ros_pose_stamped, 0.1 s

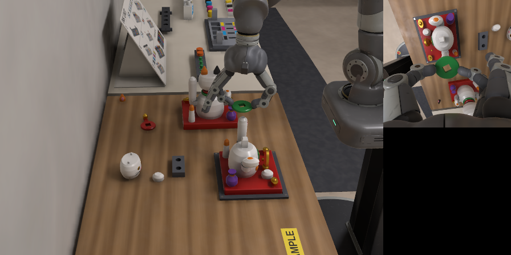R 461 167 195, 4 12 -99, 98 -22 1, 46, tips 0 -36 158, 30 96 176, 0 34 160, -30 96 176. Base. Camera 647 1365 904, -3 -84 -54, -100 4 0
pose: {position: {x: 0.4611, y: 0.1670, z: 0.1948}, orientation: {x: -0.779, y: -0.624, z: -0.053, w: 0.037}}
gripper: {position: 0.0464}
thumb: {thumb_x: 0.0000, thumb_y: -0.0361, thumb_z: 0.1584}
index: {index_x: 0.0303, index_y: 0.0957, index_z: 0.1761}
middle: {middle_x: 0.0000, middle_y: 0.0336, middle_z: 0.1603}
ring: {ring_x: -0.0303, ring_y: 0.0957, ring_z: 0.1759}
base: {forward: 0.0000, left: 0.0000, turn_left: 0.000}

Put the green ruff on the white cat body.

pose: {position: {x: 0.4591, y: 0.2074, z: 0.1897}, orientation: {x: -0.835, y: -0.547, z: -0.059, w: 0.035}}
gripper: {position: 0.0315}
thumb: {thumb_x: 0.0000, thumb_y: -0.0302, thumb_z: 0.1564}
index: {index_x: 0.0303, index_y: 0.0955, index_z: 0.1762}
middle: {middle_x: 0.0000, middle_y: 0.0247, middle_z: 0.1573}
ring: {ring_x: -0.0303, ring_y: 0.0958, ring_z: 0.1759}
